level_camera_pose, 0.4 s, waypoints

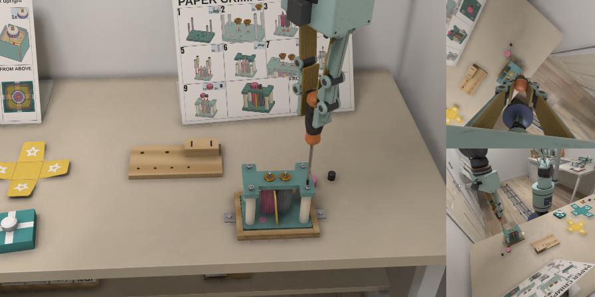R 149 582 822, 0 100 0, 54 0 -84, 29. Base. Camera 869, 0 63 77, 100 0 0
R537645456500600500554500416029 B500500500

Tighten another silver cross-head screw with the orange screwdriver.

R538647456500600499489499401020
